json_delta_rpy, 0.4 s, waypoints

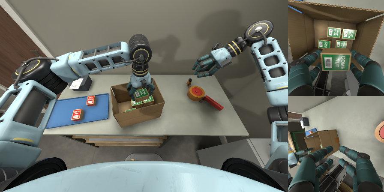R 511 -274 283, 0 62 -79, 0 -79 -62, 14, tips 19 -15 131, 19 15 131, -19 15 131, -19 -15 131. L 409 15 235, -1 2 -100, 36 -93 -2, 65, tips 19 40 131, 19 -41 131, -19 -41 131, -19 40 131. Base. Head 0 55. Camera 127 -3 617, 57 0 -82, 0 -100 0

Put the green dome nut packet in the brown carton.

{"right": {"position": {"x": 0.0, "y": 2.0, "z": 0.0}, "grip": 0.13, "thumb": {"thumb_x": 0.0, "thumb_y": -0.2, "thumb_z": 0.1}, "index": {"index_x": 0.0, "index_y": 0.3, "index_z": 0.1}, "middle": {"middle_x": 0.0, "middle_y": 0.3, "middle_z": 0.1}, "ring": {"ring_x": 0.0, "ring_y": -0.2, "ring_z": -0.1}}, "left": {"position": {"x": -2.0, "y": -34.0, "z": 0.0}, "rotation": {"roll": -0.6, "pitch": -0.6, "yaw": -3.6}, "grip": 0.45, "thumb": {"thumb_x": 0.0, "thumb_y": -6.8, "thumb_z": -0.4}, "index": {"index_x": 0.0, "index_y": 12.4, "index_z": -0.8}, "middle": {"middle_x": 0.0, "middle_y": 12.4, "middle_z": -0.8}, "ring": {"ring_x": 0.0, "ring_y": -11.5, "ring_z": -0.8}}, "base": {"forward": 0.4, "left": 0.0, "turn_left": -0.1}}
